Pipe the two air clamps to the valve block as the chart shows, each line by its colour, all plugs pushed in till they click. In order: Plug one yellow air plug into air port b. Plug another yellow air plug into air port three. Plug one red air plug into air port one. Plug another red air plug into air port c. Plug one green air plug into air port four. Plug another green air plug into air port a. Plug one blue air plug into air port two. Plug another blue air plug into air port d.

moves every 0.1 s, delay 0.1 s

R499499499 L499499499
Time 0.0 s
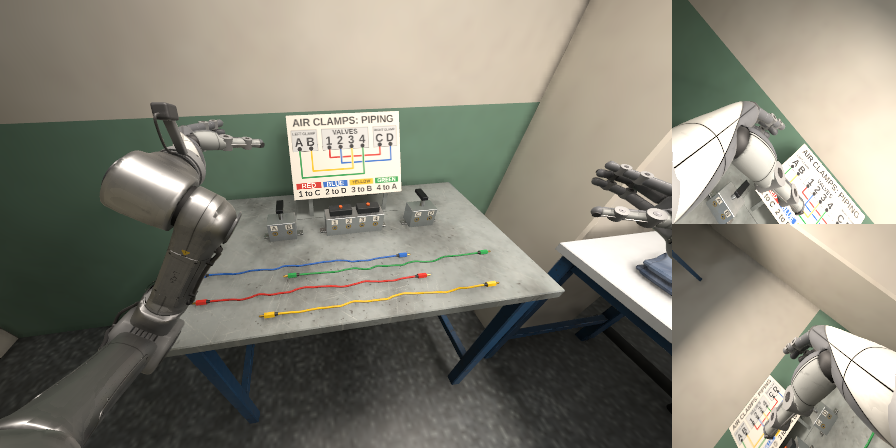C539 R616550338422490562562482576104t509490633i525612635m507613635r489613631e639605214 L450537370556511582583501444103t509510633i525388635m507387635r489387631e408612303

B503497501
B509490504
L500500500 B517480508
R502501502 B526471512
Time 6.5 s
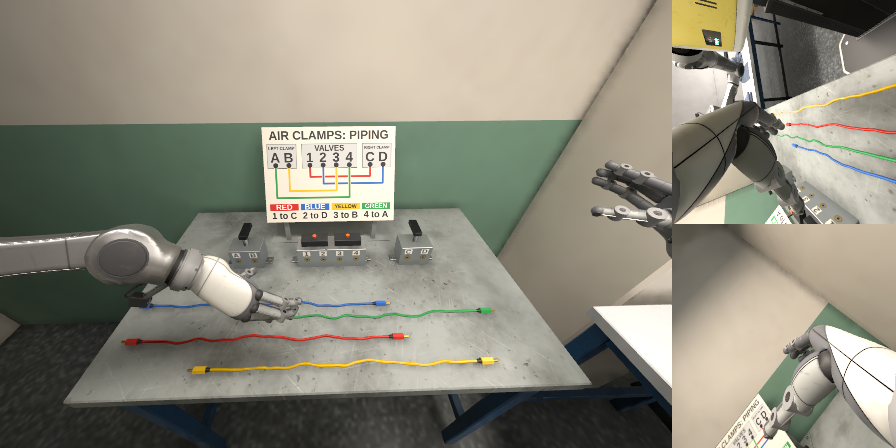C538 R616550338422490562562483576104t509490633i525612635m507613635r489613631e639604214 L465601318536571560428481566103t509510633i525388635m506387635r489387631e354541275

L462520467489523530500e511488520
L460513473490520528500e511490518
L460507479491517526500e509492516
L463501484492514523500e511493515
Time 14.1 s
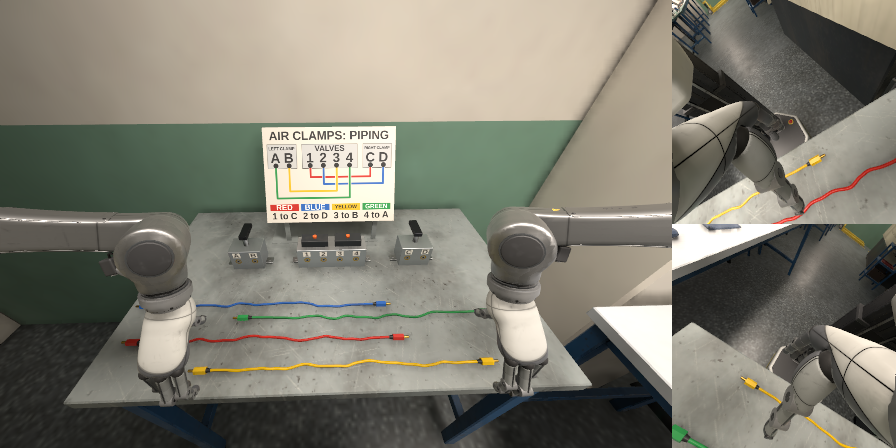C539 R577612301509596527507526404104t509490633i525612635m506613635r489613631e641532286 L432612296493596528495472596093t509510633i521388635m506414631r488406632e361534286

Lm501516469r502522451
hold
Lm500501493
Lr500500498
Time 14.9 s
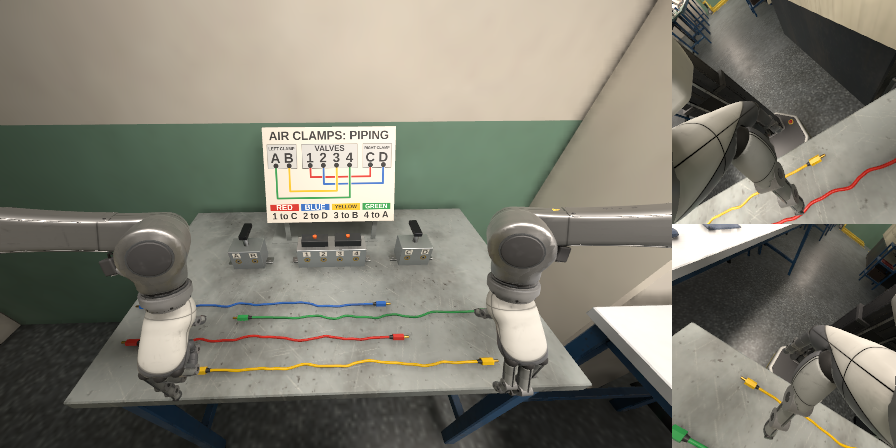C539 R577612301509596527507526404103t509490633i524612635m506606635r488610632e641532286 L432612296493596528495472596072t509510633i517389635m506453581r489457571e361534286

Rm501460455r501449444
Rm502484469r502478451
hold
Rm500499493r500500492
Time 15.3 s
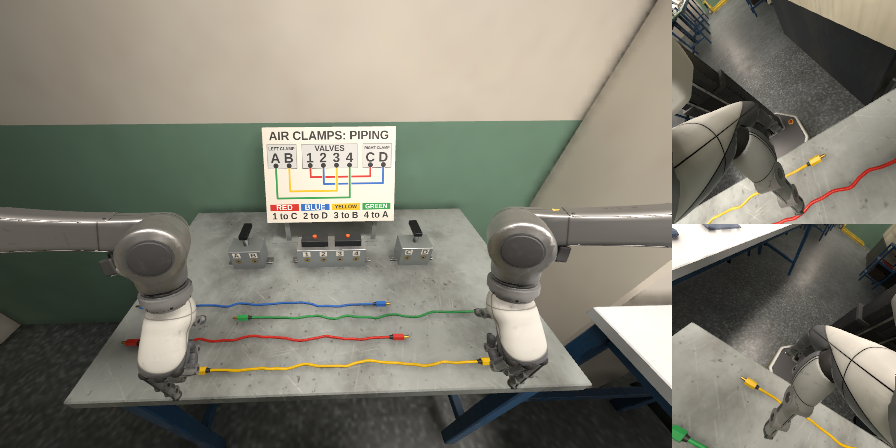C539 R577612301509596527507526404073t509490633i517611635m506547588r489543579e641532286 L432612296493596528495472596072t509510633i517389635m506453581r489457571e361534286

Rt500502501i499499500m500500495 Lt500498501i499501500
R500503499t501506501i500496501 L500503499t501494501i500504501
R501509499501501500500t502509500i500494500 L500509499t502491501i500506501
R501517499501502500500t502510500i500493499 L500517499t502490500i500507499
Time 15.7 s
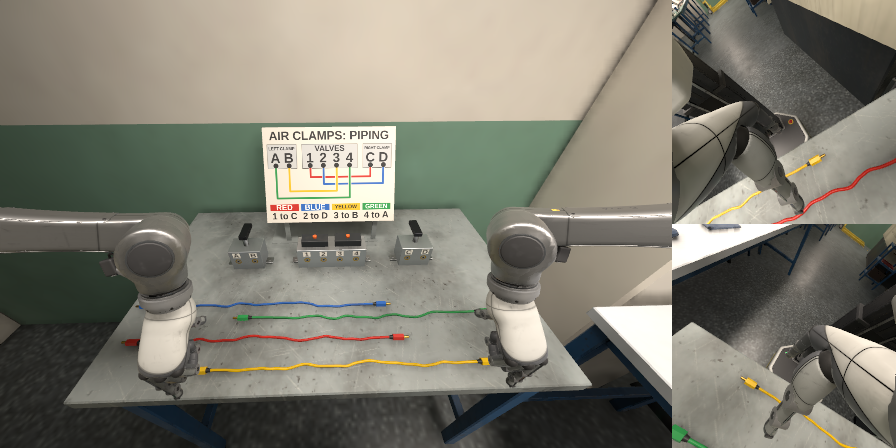C539 R577613301509596527507526404069t509492634i516606636m507547581r489543571e641532286 L432613296493596528496472596068t509508633i516393636m506453581r489457571e361534286

R502524500500503500500t501506499i500493499 L500524499499500500500i500504499
R502523500t501505499i500493499 L500524499i500503498
R501517499501501500500t501507499i500492496 L500518499t501498499i500505499
R500509498501501500500t502509496i500490493 L500509498t501494499i500508495
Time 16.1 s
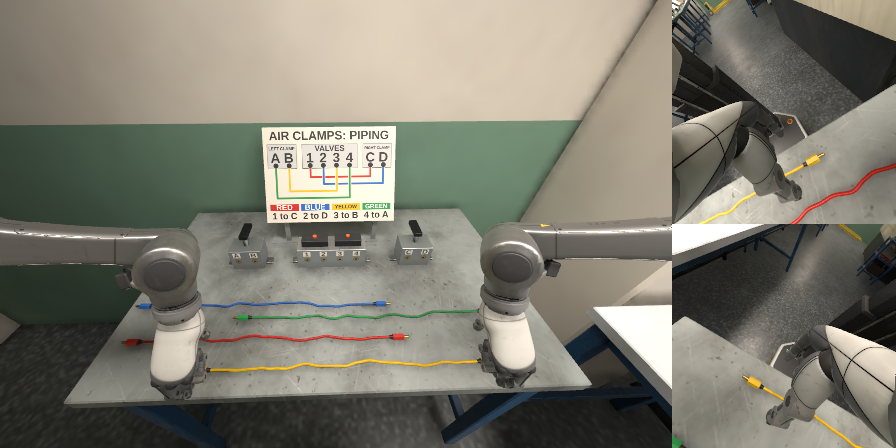C539 R577622301510596527504527404053t511503634i516597635m507547580r489543571e641537288 L432622296493596527496473596054t511498634i516402636m506453581r489457571e362540289

Rt503510492i500490490 Lt502491496i500510493
Rt502510490i500491492 Lt502490492i500509490
Rt502509493i500491496 Lt502491490i500509492
Rt502509496i501490499 Lt502491493i500509496
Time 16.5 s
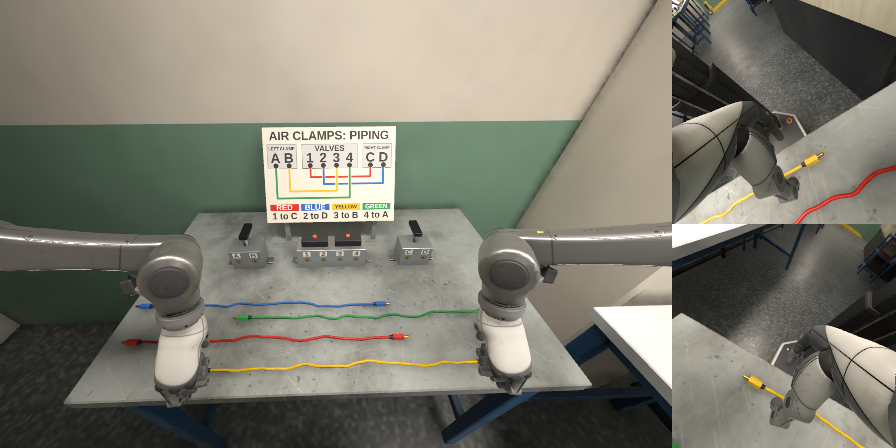C539 R577625301510596527503527404033t514516626i517583625m507547580r489543571e641538288 L432625296493596527496473596037t513488630i517414628m506453581r489457571e362541289

Rt502507499i501495500 Lt502490496i501510499
R500500499t501505500i501495500 L500500499i501505500
Rt500504500 Lt501495500i501505500
Rt501504500 Lt500496500i500503500
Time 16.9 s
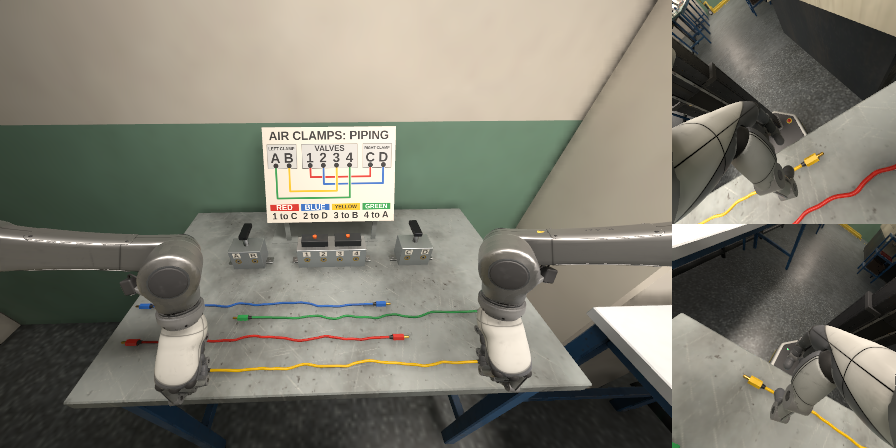C539 R577625301510596527503527404020t515525622i518574624m507547580r489543571e641538288 L432625296493596527496473596020t515476622i517425624m506453581r489457571e362541289

R500499499t500501499i501494498m500500499 Lt501495500
Rt500508497i502488495m500500497r500501497 Lt500499499i501505498m500500499r500500499
R501500500499500500500t500502500i500499500m500501500r501500500 L499500500499501499500t500499500i500501500r501500500
R503501501497500501500t500500501i499505502m500500501r500500501 L498501501497501499500t500499500r501500500
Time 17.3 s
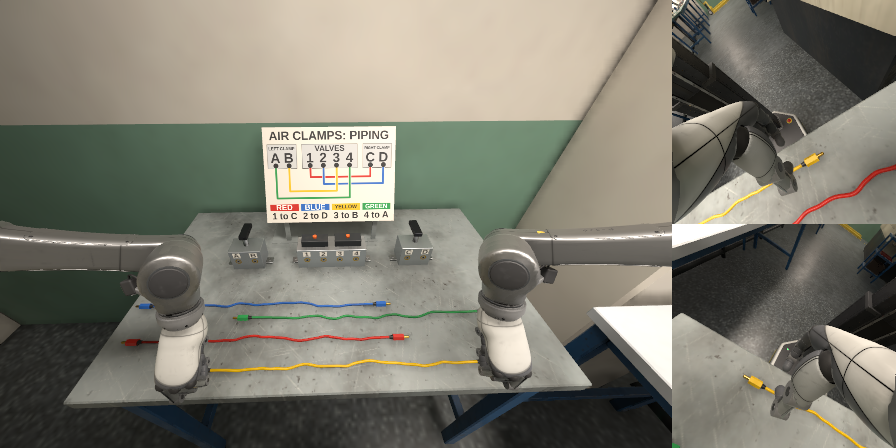C539 R577625301510596527503527404011t516529621i519566621m507547579r489543570e641538288 L432625296493596527496473596014t516472622i518429623m506453580r489457571e362541289

R505504503494500502500m500500502 L496504503495500499500r500500501
R507507505491500503500i499503501 L495508504492500498500r499500500
R509511507490499504500 L493511506490501497500
R509513507490499504500 L493513506489501497500
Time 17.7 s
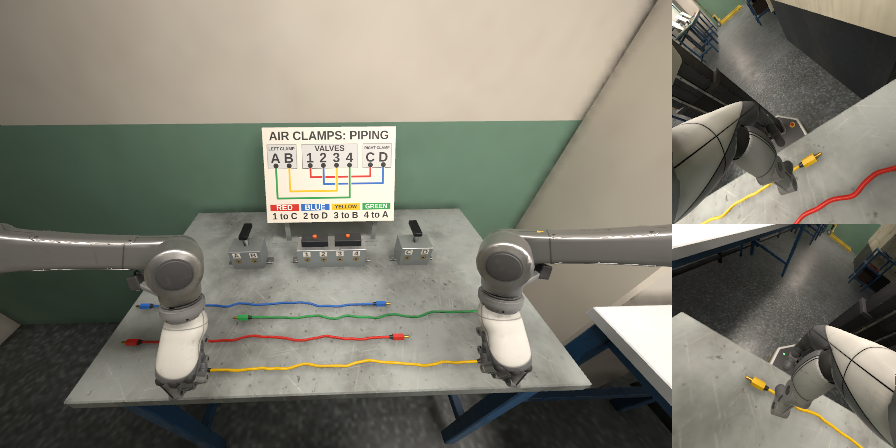C539 R579627302507598519503518402013t516530622i518571624m507547580r489543571e641540288 L431627297496598519496481598013t516471622i518429624m506453580r489457572e361543289

R508516506490500504500 L494516505490501498500
R507519505492500503500 L494519504492501499500e504512508
R506520503494499502500 L496520503494500499500e505513508
R503518501e495510509 L498519501497500499500e503512506
